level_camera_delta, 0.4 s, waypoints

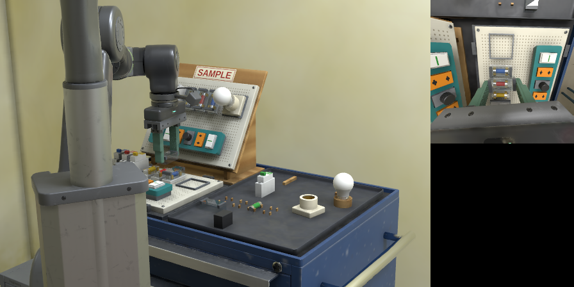R -125 457 1590, 0 100 0, -50 0 -87, 53. Base. Camera 547, -1 26 96, 100 2 0

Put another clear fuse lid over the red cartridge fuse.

R484521517500512500490 B500500500
